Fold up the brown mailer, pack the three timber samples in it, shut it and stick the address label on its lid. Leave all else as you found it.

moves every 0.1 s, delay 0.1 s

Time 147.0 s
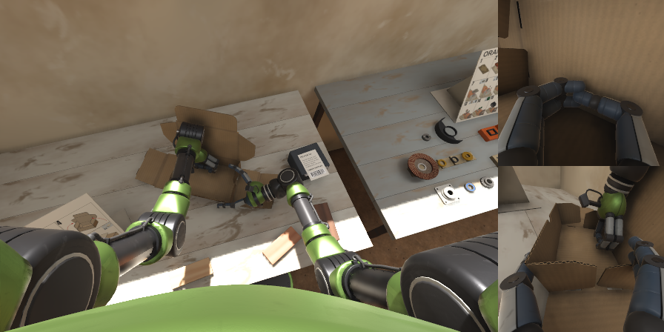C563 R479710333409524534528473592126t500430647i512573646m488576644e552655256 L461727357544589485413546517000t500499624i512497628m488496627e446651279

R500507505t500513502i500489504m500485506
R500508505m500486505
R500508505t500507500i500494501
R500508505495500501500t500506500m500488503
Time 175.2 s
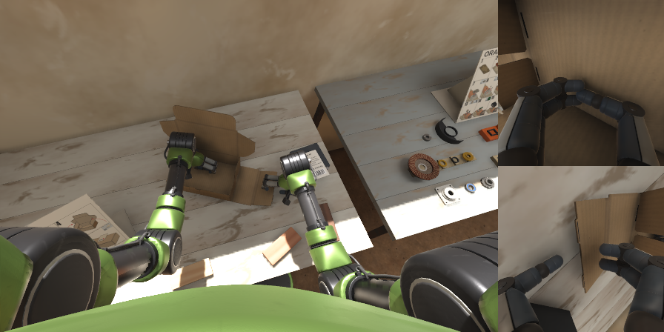C564 R522720333454588511414452519048t500467629i512532631m488532631e554656248 L461725356554584498419553524000t500502627i512496630m488496630e444654268

hold
hold
R499499500
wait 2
R493504502 L500507498
R487508504 L500509498
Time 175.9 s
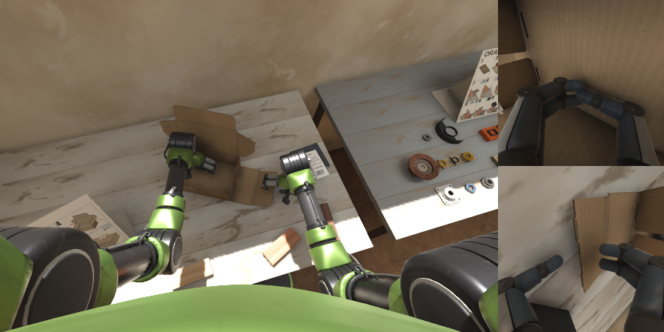C564 R522720334454588511414452520048t500467629i512532631m488532631e554656248 L461725356554584498419553524000t500502627i512496630m488496630e444654268

R482507505501500502500
R482503504501500504500
R482499504501500506500
R483496504501500508500
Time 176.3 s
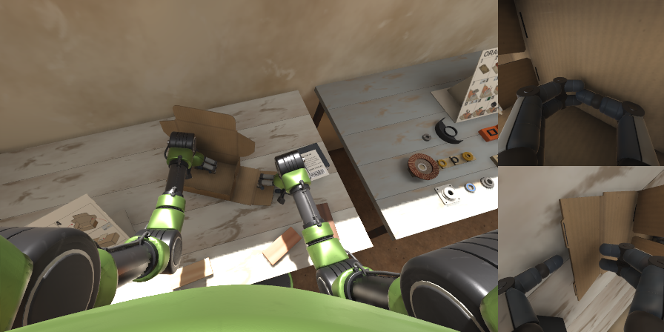C564 R517722335451587511415450519048t500467629i512532631m488532631e553656251 L461726356553584498418552524000t500502627i512496630m488496630e444653269

R487488503502500509500
R492479502503500511500
R494472501503500512500
R493471500503500513500
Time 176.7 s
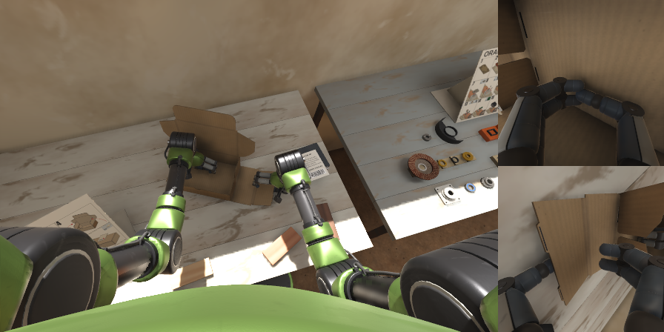C564 R512717336443581513421441518048t500467629i512532631m488532631e554656249 L461726356553585498418552524000t500502627i512495630m488496630e444654269

R490471501503500513500
R487471501503500512500
R484471502502500510500
R481472502501500508500
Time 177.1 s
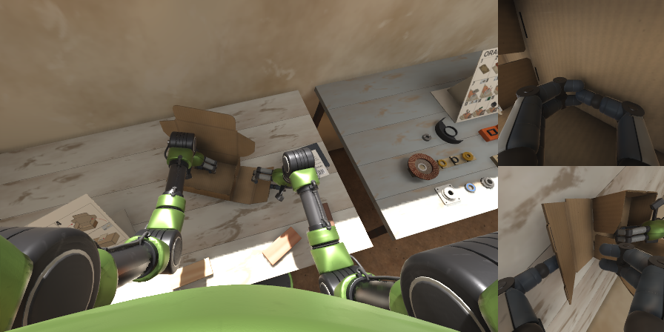C564 R509707336432571516431430516048t500467630i512532631m488532631e554656246 L461726356553585498418552524000t500502627i512495630m488496630e444654269

R478473503501500506500
R475474504501501506500
R472475504501502506500
R468477504501502507500
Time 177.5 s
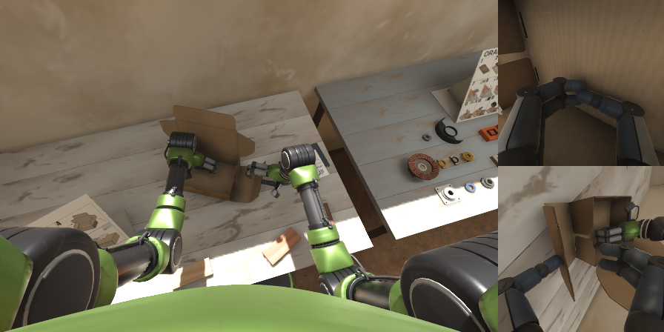C564 R501697337426565518437424515048t500466630i512532631m488532631e554656248 L461726356553585498418552524000t500502627i512495630m488496630e444653269

R466479505502503507500
R463482506502503508500
R462486507502503509500
R460490507502503509500t500501500
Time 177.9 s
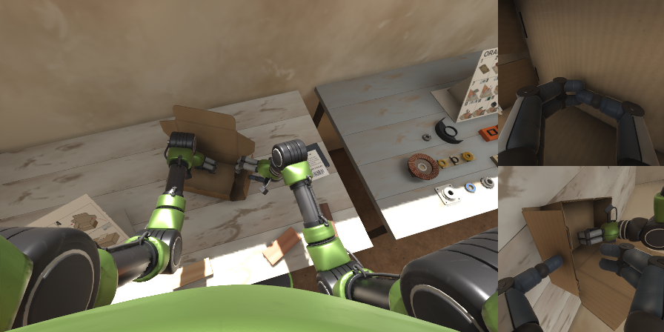C564 R489691339422558522444419515048t500467629i512532631m488532631e553656250 L461726356553585498418552524000t500502627i512495630m488496630e444653269

R460494507502503509500
R462498506503504508500
R469501505503504508500
R476504504503504508500
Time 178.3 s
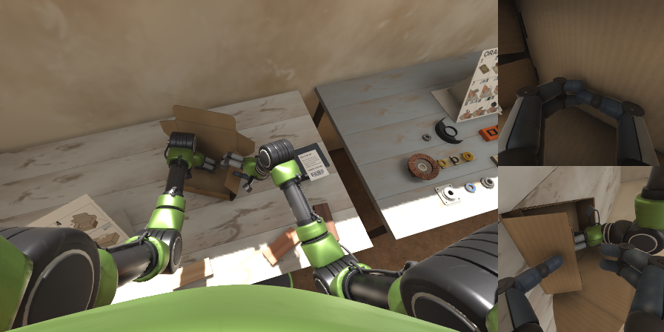C564 R478689341418551526451414515047t500467629i512532631m488532631e552656252 L461726356553585498418552524000t500502627i512495630m488496630e444653269

R482506504503503509500
R487507504502503508500
R492506502502502506500t500499500
hold
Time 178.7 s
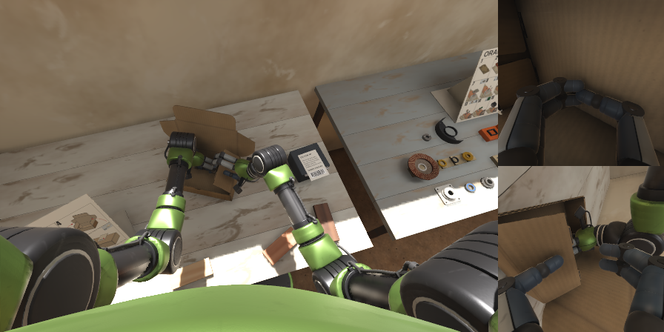C564 R472690342415542530460409514047t500468629i512532631m488532631e552656251 L461726356553585498418552524000t500502627i512495630m488496630e444653269

hold
hold
Rt500498501
hold
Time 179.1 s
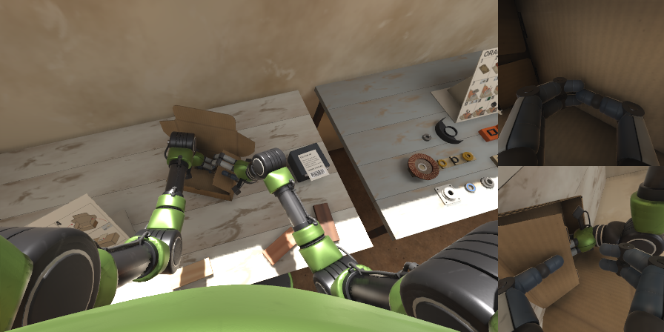C564 R472691342414540531462409513047t500468629i512532631m488532631e552656251 L461726356553585498418552524000t500502627i512495630m488496630e444653269

hold
R507504500500501502500
R515507498501501503500
R522511497501502504500t500498501
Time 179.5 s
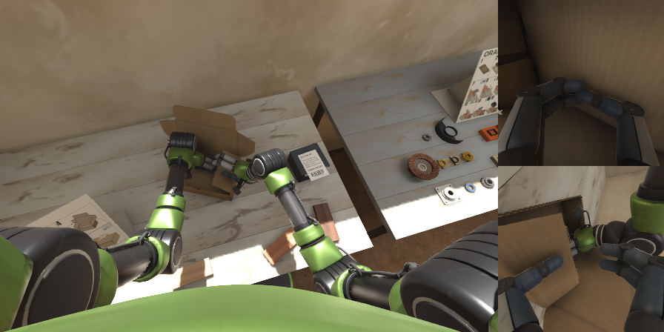C564 R474692342414539532463408514047t500467629i512532631m488532631e553656249 L461726356553585498418552524000t500502627i512495630m488496630e445653269

R523513496502501505500
R520517496
R517520496
R511523498500499499500
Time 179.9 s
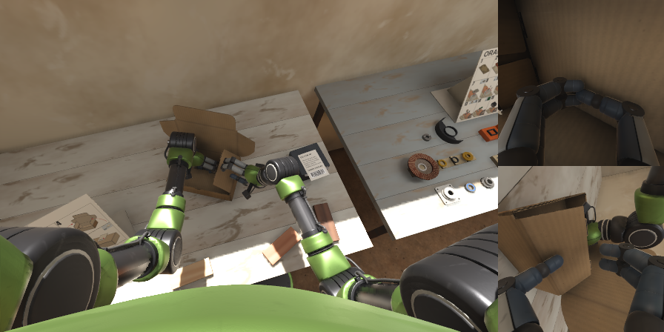C564 R481697340412534533468406512045t500470629i512532631m488532631e555656244 L461726357553585498418552524000t500502627i512495630m488496630e444654269

R507525499498498495500t500496501
R501528500496497490500t500493502
R497528500495496485500t500489504
R492524500495493480500t500485505
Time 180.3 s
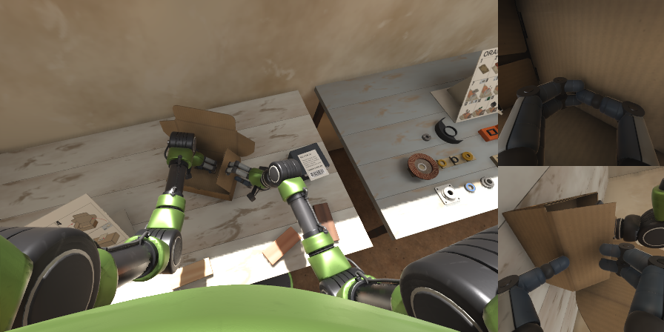C564 R483705340416545529457411514049t500466630i512533631m488532631e554656247 L461725357553584498418552524000t500502627i512496630m488496630e444653269

R491513500496492476500t500495501
R491507499497492474500t500501500
R492505497498494474500t500504499i500499500
R492505497500497474500
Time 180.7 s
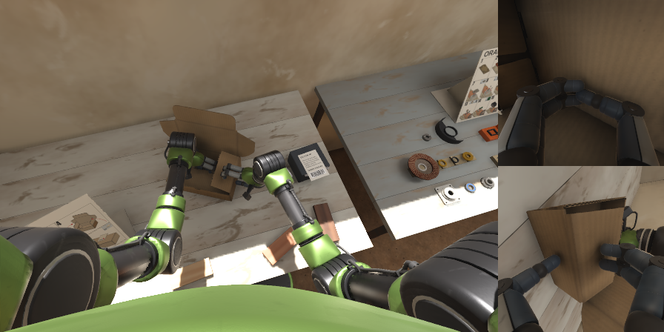C564 R481708339429568520433427512050t500465630i512533630m488532631e550655254 L461726356553585498418552524000t500502627i512496630m488496630e444654269

R493506496500500474500
R494508496501502474500
R495509496502503475500m500496500
R496511496503503475500m500495500
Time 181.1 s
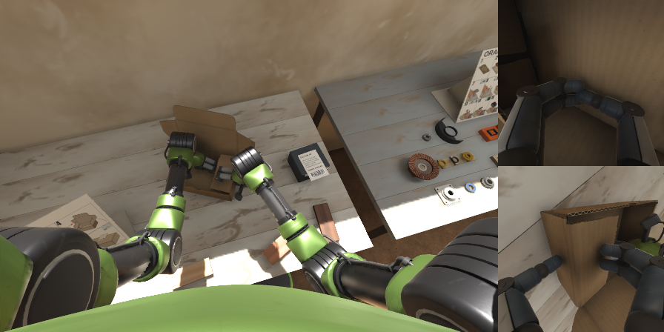C564 R480711338452585522415448513048t500467630i512533630m488530631e545654259 L461726356553585498418552524000t500502627i512496630m488496630e444653269

R497513496504503476500m500495500 Lt500501501
R499513496504503478500m500495500 Lt500504501i500499500m500499499
R500512496504503481500t500504499i500497500m500498500 Lt500510502i500494500m500493500
R502511497503503485500m500498499 Lt500513502i500490500m500489500
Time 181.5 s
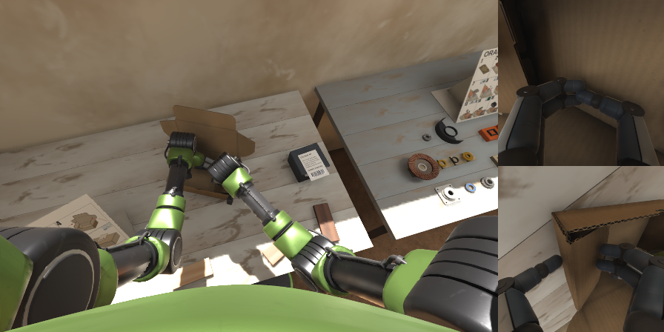C564 R480715336472592527406467514045t500467629i512532630m488526631e539653262 L462726356553585498418552524000t500503626i512494630m488495630e445654269

R503510499501502490500t500505498i500497499 L500505498t500508504i500497501m500496501
R503509500t500504499i500496499m500498499 L495490500498501495500t500517504i500491501m500491501
R504508500 L492473501498501493500t500525504i500485500m500486500
R504506499m500498500 L494457500497503489500t500532503i500484500m500484500
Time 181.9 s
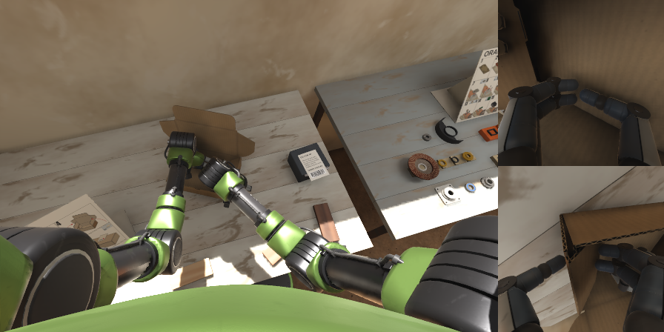C564 R481718335481594528404476515038t500472628i512529630m488525630e537652262 L461723356555583497419554524016t500517629i512484631m488484631e445653268

R505505498500500501500t500501500i500497500m500498500 L500450499497504486500t500524500i500484500m500484500
R506504497501500503500t500501500m500498500 L507451495497505483500t500508500
R506504497501499504500t500502500i500497500m500498500 L512455495497506481500t500499500
R506504498501499504500m500497500 L516459494497506480500t500496500
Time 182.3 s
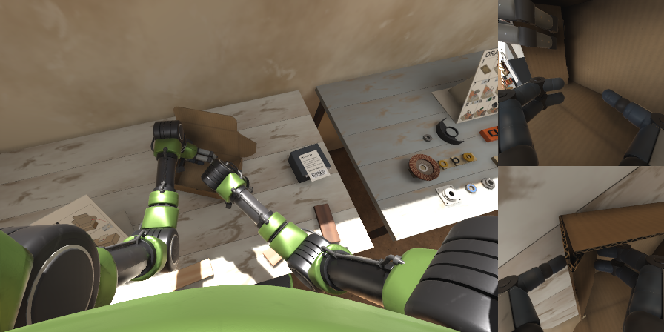C564 R483719335478593529405473515035t500474628i512527630m488524630e539653261 L462707355568573491431568526050t500536630i512469631m488469631e443653269

R504503498501499504500t500503500i500497500m500497500 L520461494497506481500
R503503499t500503499i500496499m500496499 L530468492497505485500
Rt500504499m500495499 L540475490498504490500
Rt500504499i500496499m500495499 L550484488
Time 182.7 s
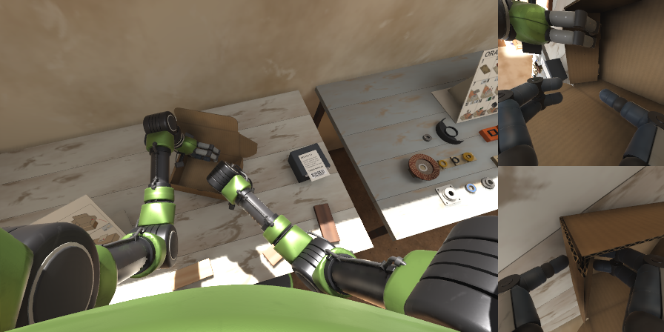C564 R484720335475592529406470514029t500477627i512524629m488521630e541654259 L474695352580558485447580527048t500534629i512468631m488468631e443653270

Rt500504499i500496499m500495499 L555491486
Rt500504499i500495499m500495498 L557497486500500499500
Rt500505499i500495499m500494498 L555502486
Rt500505499i500495499m500493498 L546504489
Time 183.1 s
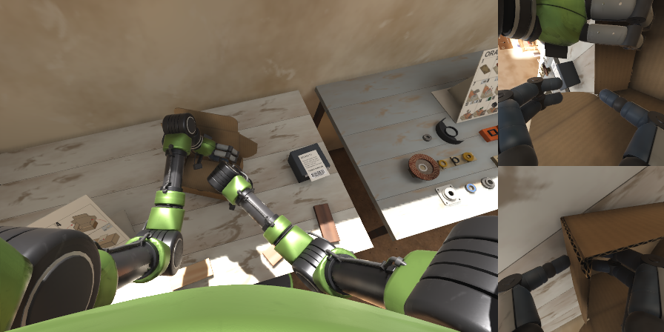C564 R484720335475592529406470514025t500478627i512522629m488520630e541654259 L489693349580558484448581527048t500534629i512468631m488468631e446654267

Rt500506498i500495499 L534504491
Rt500507497i500494498m500493497 L519503495
Rt500508497i500494498m500492497
Ri500493498m500491497
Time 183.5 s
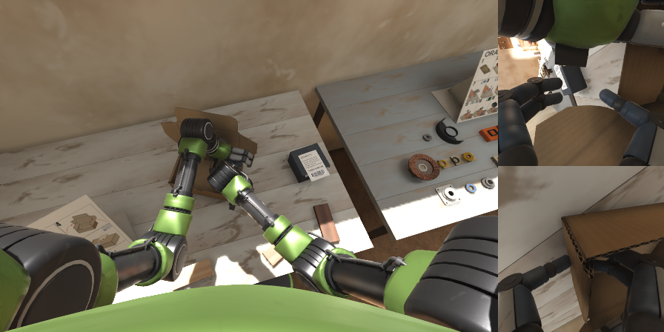C564 R484720335475592529406470514022t500480627i512520630m488518630e541654259 L498695347580557484448581527048t500534629i512468631m488468631e448654265

Rt500508497m500491496
Rt500508497i500492497m500490496
Rt500509497i500492497
Rt500509496m500490495
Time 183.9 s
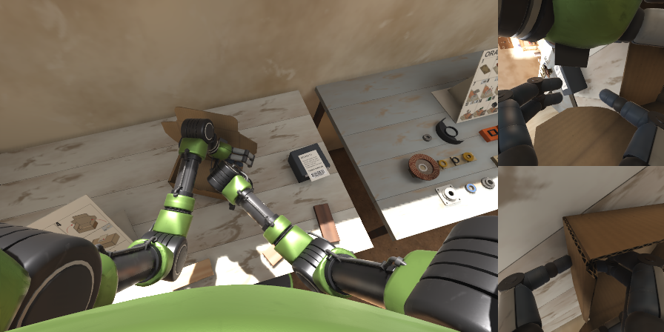C564 R484720335475592529406470514019t500482627i512519630m488517630e541654259 L498695347581557484448581527048t500534629i512468631m488468631e448654265

Rt500510496i500491496m500489494
R501499498 L500500498
Rt500510496i500490496m500488494
hold
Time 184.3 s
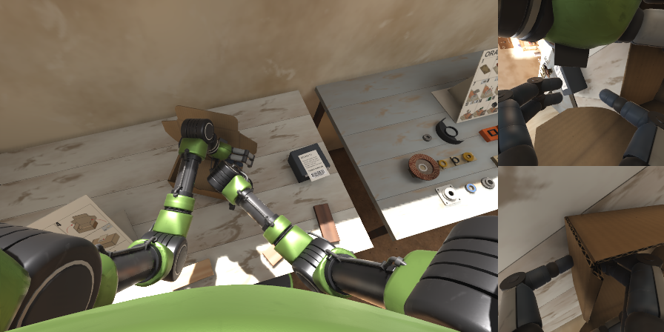C564 R484720334475592529406470514016t500484626i512518630m488516630e541654259 L498695346581557484448581527048t500534629i512468631m488468631e448654265

Rt500511495i500489495m500487493
L501499499
hold
Rt500510496i500489495m500487493
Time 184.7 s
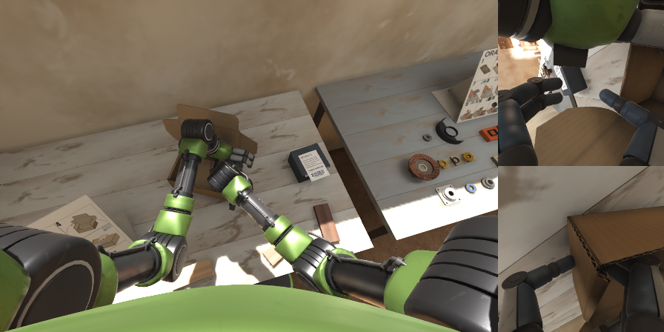C564 R484720334475592529406470514012t500486626i512516629m488514630e541654259 L498695346581557484448581527048t500534629i512468631m488468631e448654265

Rt500505499i500492497m500490495
R501499499i500493497m500491495
hold
Rt500504500i500494497m500492495 L502504498500501500500
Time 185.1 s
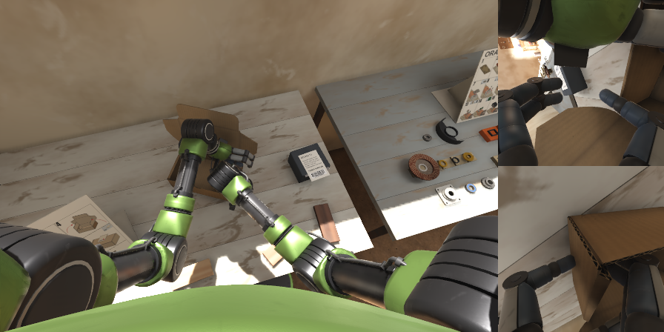C564 R484720334475592529406470514012t500485627i512516630m488514630e541654259 L498695346581557484448581527048t500534629i512468631m488468631e448654265

Rt500503500i500495497m500493495 L505510496500503500500
Rt500502500i500496497 L505515495
Rt500502500m500494496 L502517496
L498517497500501500500
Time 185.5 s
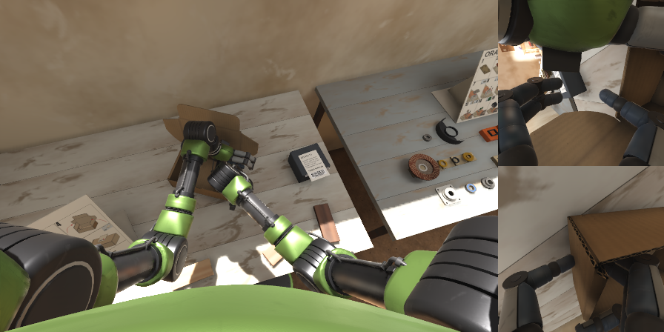C564 R484720334475592529406470514013t500484628i512516630m488513630e541654259 L499698345580557482449581529046t500531629i512468631m488468631e448654265

Ri500497498 L496517497
Rt500504499i500497499m500494497 L497516497t500506503
Lt500511505
Lt500516506
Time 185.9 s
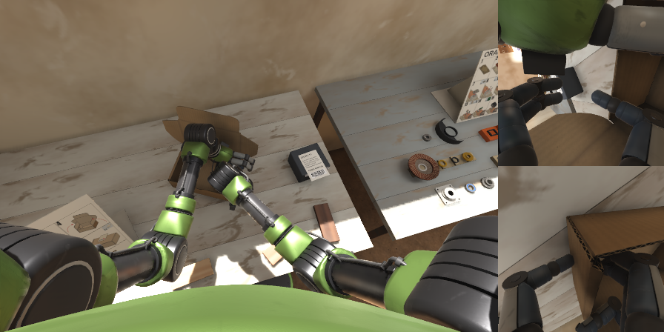C564 R484720335475592529406470514013t500484629i512515630m488512630e541654260 L498701346579559483448580530035t500520624i512468631m488468631e448654266

Ri500497499 Lt500520507
Rt500505498 Lt500523508
Lt500525508
Lt500527508
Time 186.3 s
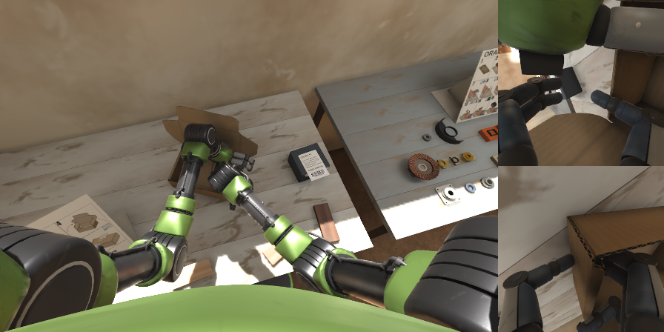C564 R484720335475592529406470514010t500484629i512513629m488510629e541654260 L498701347579559483447579530038t500524626i512468631m488468631e448654266

Rt500505498i500498499m500496498 Lt500529507
Rt500506497i500498499 Lt500529506
Ri500498499m500497499 Lt500528505
Rt500506497 Lt500527505
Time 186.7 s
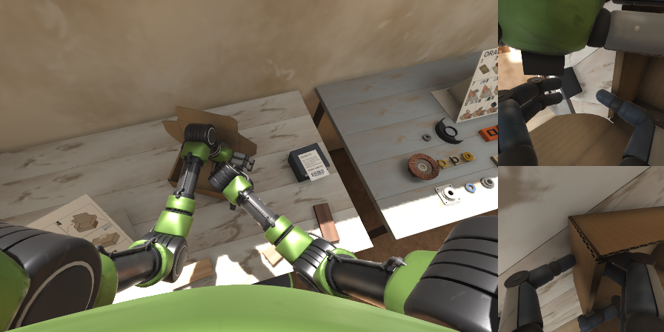C564 R484720335475592529406470514007t500486628i512511628m488509629e541654260 L498701347578560483447579531045t500530628i512468631m488468631e448654266

Rt500507497i500497500m500495498 Lt500528505
Rt500505498i500498500m500497499 L502508497
Rt500501500i500499500m500499500 L504496498t500528504
Rt500499500i500502500m500501500 L503482500
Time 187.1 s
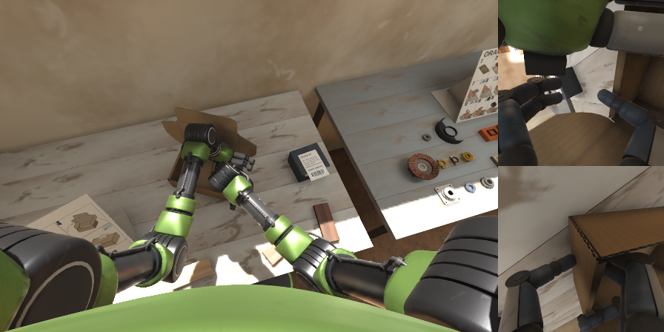C564 R484720335475592529406470514007t500486629i512511629m488509629e541654260 L498700346578560483446579530048t500534630i512468631m488468631e448654266

Rt500497500i500503500m500503500 L490474504
R500495500t500496499i500504499m500504499 L471472508t500516501
R502478498500502500500t500495500i500505500m500506500 L446478507t500499498
R504459496500503500500t500492500i500508501m500510500 L427488503t500489496
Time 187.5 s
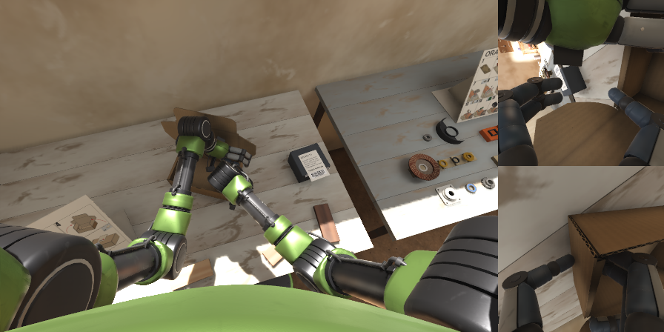C564 R484716334475592529406470515017t500481629i512515629m488514629e541654258 L488691347580557482448581529060t500545634i512468631m488468631e447654266

R504445496t500495501i500508502m500509501 L416495500t500487495
R506443497503502500500 L412498500
R519453497511501500500t500499500 L411500501
R534465497521500499500t500499500m500502501 L411500502
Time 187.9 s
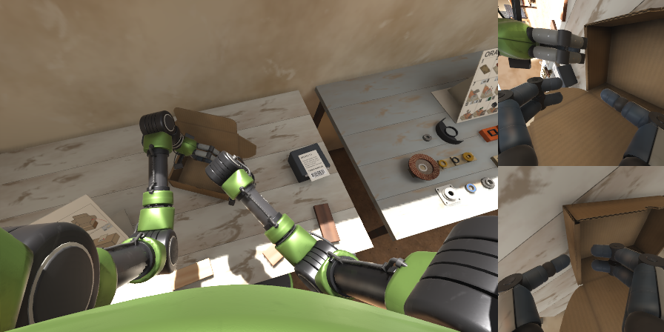C564 R486700334475591533406469516028t500477629i512522630m488522630e544654257 L463690348581557482449581529049t500534630i512468631m488468631e441653268

R547474495528500499500 L411500501t500499500
R549476495530500499500 L416499500
R542480495526500499500i500501500 L430499499
R530485496519500500500 L449499499
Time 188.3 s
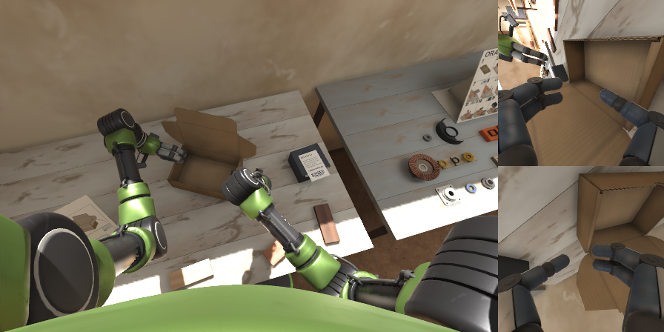C564 R501692334476577559406467506030t500476629i512522630m488523631e558656242 L435691348581556482450581529048t500534630i512468631m488468631e433651274

R517492498511500500500 L471500500
hold
hold
hold
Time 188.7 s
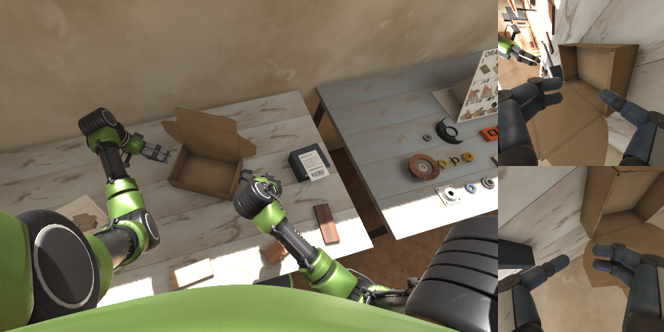C564 R505690333476571566406466502030t500476629i512523630m488523631e563655237 L427691349580557482449581529048t500533630i512468631m488468631e430650276

L501499499
hold
hold
Rt500499501i500500501
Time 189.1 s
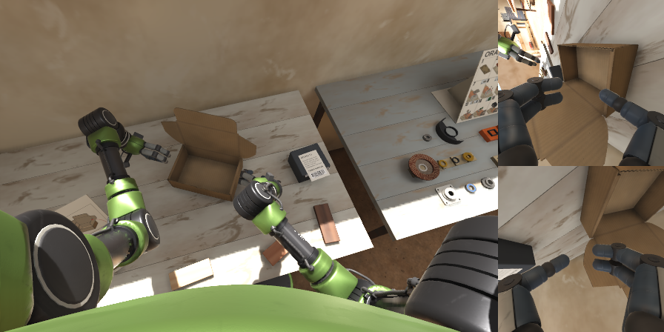C564 R505690333476571566406466502030t500476629i512523630m488523631e563655237 L427691349580557482449581529048t500533630i512468631m488468631e430650277

Rt500492508i500507507m500507507
Rt500476516i500523516m500524516
Rt500460516i500535516m500536516
Rt500459508i500539509m500539509
Rt500473501i500526502
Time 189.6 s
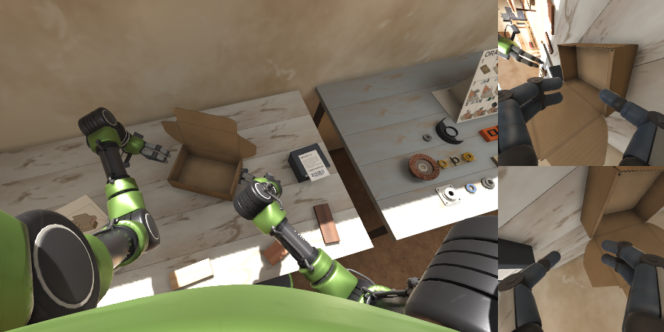C564 R505690333476571566406466502088t500445647i512551647m488551647e563655237 L427691349580557482449581529048t500533630i512468631m488468631e430650276

Rt500486498m500514499
Rt500495499i500508499m500508499
Rm500505499
R505501497499499499500t500506500i500496499m500496499
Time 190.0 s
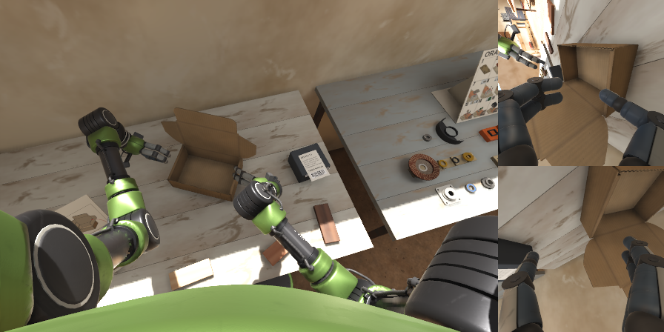C564 R505690333476571566406466502126t500425645i512573647m488574647e563655237 L427691349580557482449581529048t500533630i512468631m488468631e430650276

R522504489494497496500t500512500i500489500m500488500
R541507480488495493500t500512500i500489500
R555510473484493491500t500511499i500490499m500489499
R561511470482493491500t500511500i500490500m500489500
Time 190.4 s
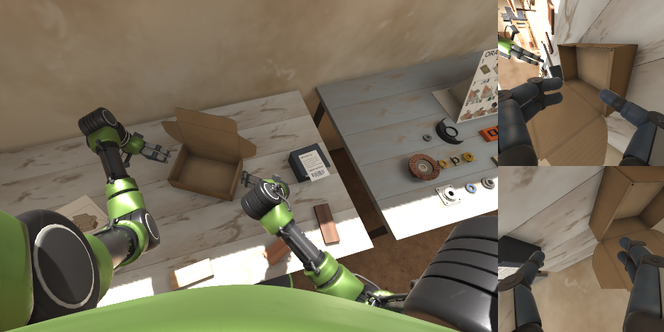C564 R515692328478579557404472501105t500438646i512561647m488561647e567654232 L427691349580557482449581529048t500533630i512468631m488468631e430650276

R561511469481492490500t500512500i500489500m500489500
R561511470481493490500t500512500i500488500m500488500
R560511470481492489500t500502500i500499500m500499500
R560512471482493490500t500507500i500495500m500495500
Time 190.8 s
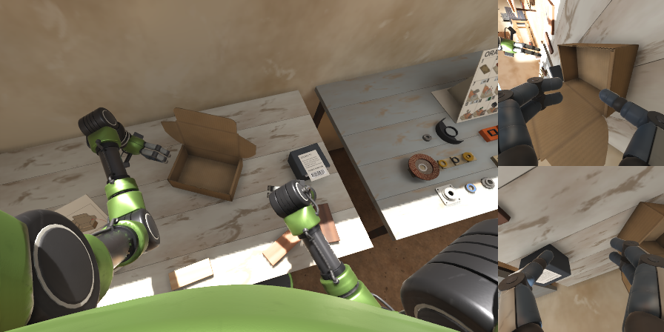C564 R535696318483591537402483497081t500451646i512549647m488548647e567652221 L427691349580557482449581529048t500533630i512468631m488468631e430650277

R560512470482493489500t500501500i500499500m500499500
R561513470482493489500t500507500i500494500m500494500
R561512470481492489500t500501500i500497500m500497500
R558512472482493490500t500504500m500497500
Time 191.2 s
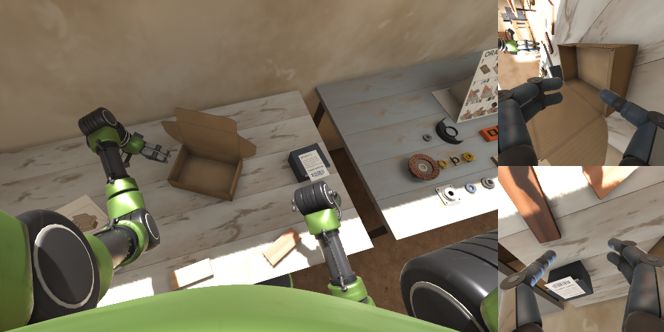C564 R558701307493599513401494490073t500455646i512545647m488545647e562650214 L427691349580557482449581529048t500533630i512468631m488468631e430650277

R548510477485494491500t500499500m500499500
R535507483489496493500
R520504490
hold
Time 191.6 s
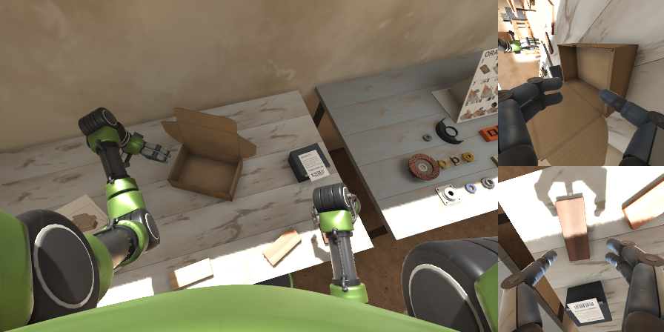C564 R569703301499600500401499486074t500454646i512545647m488545647e557650212 L427691349580557482449581529048t500533630i512468631m488468631e430650277

hold
hold
hold
R501515498500498500500
R502530497500496500500
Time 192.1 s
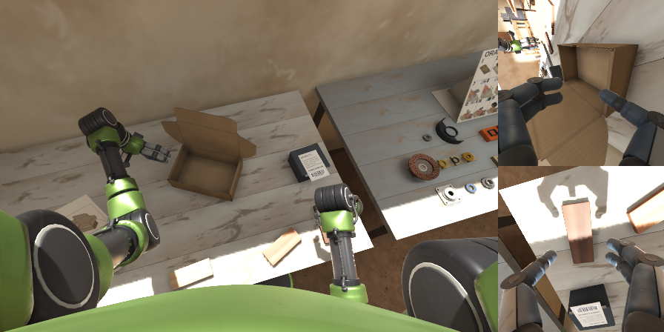C564 R570705301500600500401500485074t500454646i512545647m488545647e557650212 L427691349580557482449581529048t500533630i512468631m488468631e430650277

R502543497
R502544498t500504500i500496500m500496500
R501538498501499500500t500505500m500495500
R501528499i500495500
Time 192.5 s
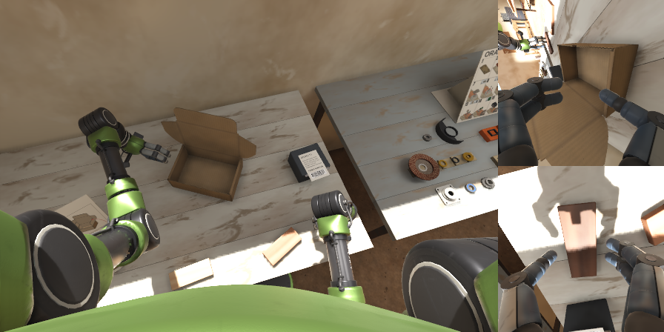C564 R570718301500600500402500482069t500457646i512543647m488542647e556650212 L427691349580557482449581529048t500533630i512468631m488468631e430650277

R500516499t500505500i500495500m500495500
Rt500505500i500495500m500495500
Rt500505500i500495500m500495500
Rt500505500i500495500m500495500
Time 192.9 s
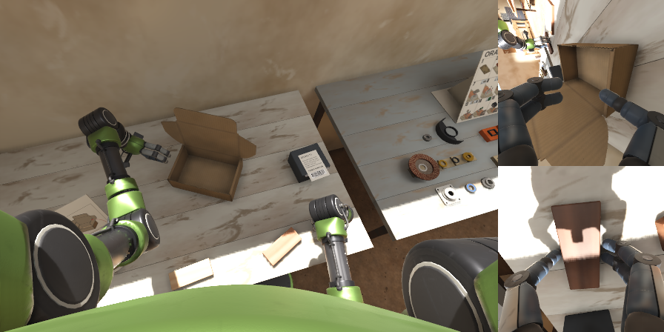C564 R570722301500600500402500482057t500463646i512538647m488536647e556650213 L427691349580557482449581529048t500533630i512468631m488468631e430650277

Rt500505500i500495500m500495500
Rt500505500i500495500m500495500
Rt500500499i500495500m500499500
Rt500499500i500499500
Rt500510498i500493499m500492499
R501498499t500521495i500487497m500485497
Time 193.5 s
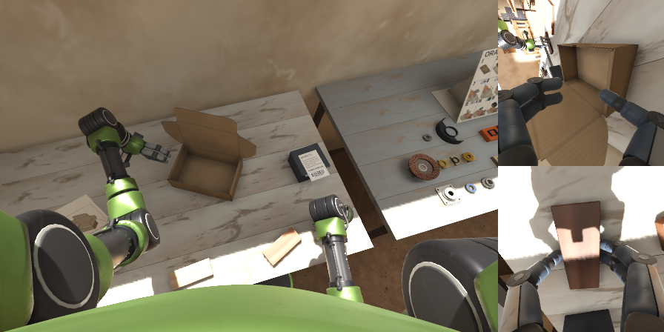C564 R570722301500600500402500482052t500465646i512534647m488534647e556650213 L427691349580557482449581529048t500533630i512468631m488468631e430650277

R501490499t500528492i500480495m500479495
R501479499
R500460499i500479495m500478494
R500449499
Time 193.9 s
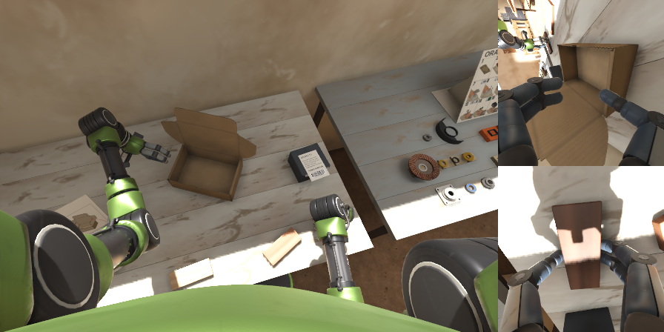C564 R570716301500600500402500482049t500468645i512534647m488534647e556650211 L427691349580557482449581529048t500533630i512468631m488468631e430650277

R500457499
R500475499
hold
hold
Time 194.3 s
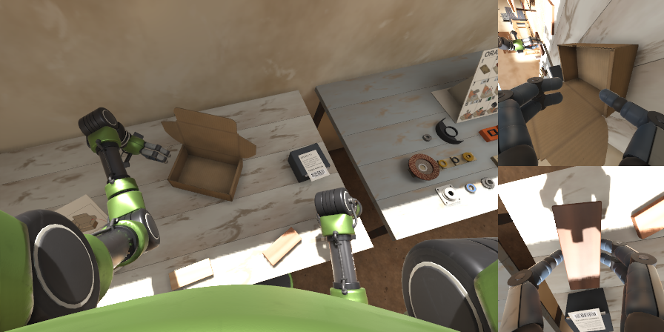C564 R570706301500600501402500482049t500468645i512534647m488533647e556649211 L427691349580557482449581529048t500533630i512468631m488468631e430650277

hold
hold
R477496509500493500500
R453492519500486500500
